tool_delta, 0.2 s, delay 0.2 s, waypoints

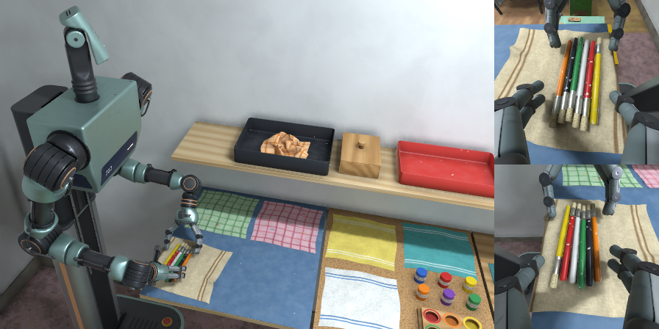R -250 1166 1052, 22 68 70, 97 -8 -24, 97, tips 0 -58 146, 12 57 147, -12 56 147. L -213 1167 1157, -11 72 -69, -97 7 23, 98, tips 0 59 146, 12 -56 147, -12 -56 147. Base. Camera 1975, 1 56 83, 100 -2 0

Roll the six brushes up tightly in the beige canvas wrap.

R500500500500500500501t500500499i500500499m500501500 L501500500500500500499t500499499i500499500m500499500 B500500500
